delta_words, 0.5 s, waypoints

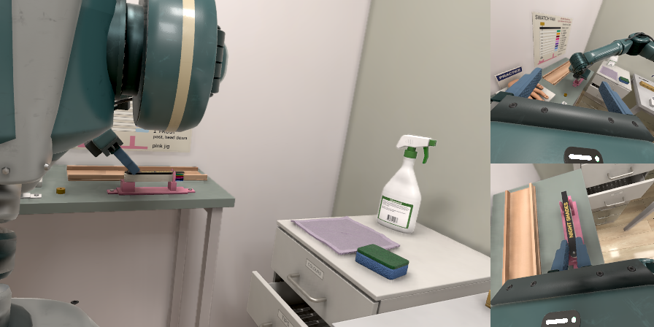R -240 255 938, 62 73 30, 43 0 -90, 15. L -519 46 740, 62 18 77, 78 -4 -62, 110. Camera 318, 3 22 98, 99 -13 0

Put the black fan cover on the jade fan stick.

R right 0 cw 1 open 15 L right 0
